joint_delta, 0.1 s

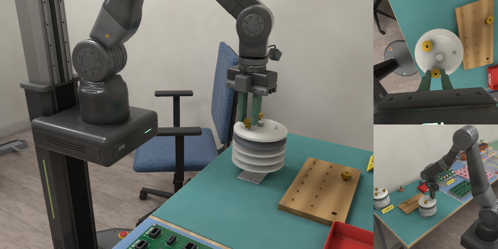R joints -11 33 97 0 50 -65, 502 17 162, 1 0 -100, 97 -25 1, 23. Torso joints 509. Base. Camera 745 -754 480, -44 81 -39, 88 47 0

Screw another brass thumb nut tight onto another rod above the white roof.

R500501500505501802477 B500500500
